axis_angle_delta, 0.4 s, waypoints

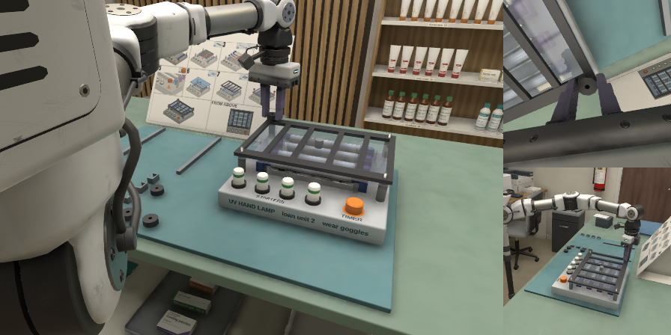R 895 53 116, 0 0 -100, 24 97 0, 27. Base. Camera 145 -184 394, 82 32 -48, 36 -93 1

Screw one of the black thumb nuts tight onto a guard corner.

position: 0.1 0.0 0.0; rotation: 0.00 -0.01 -1.00 53.9; gripper: 2.1
base: 0.0 0.0 0.0
